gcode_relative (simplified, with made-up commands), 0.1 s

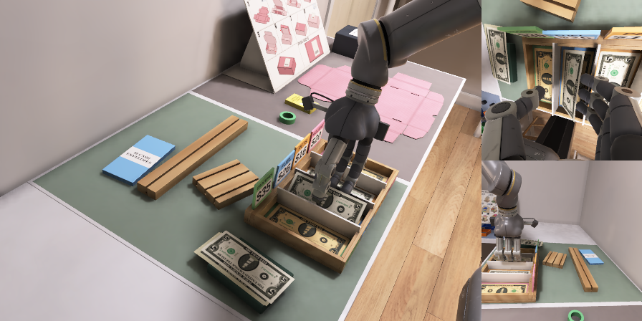R 438 -139 79, 3 32 -95, -7 -94 -32, 63, tips 0 -44 176, 30 42 178, 0 42 178, -30 42 178. Camera 330 522 602, 33 -73 -60, -87 -48 10

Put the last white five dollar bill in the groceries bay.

G91 G1 X0.5 Y1.5 Z8.9 A0.0 B0.0 C0.0 S64.1
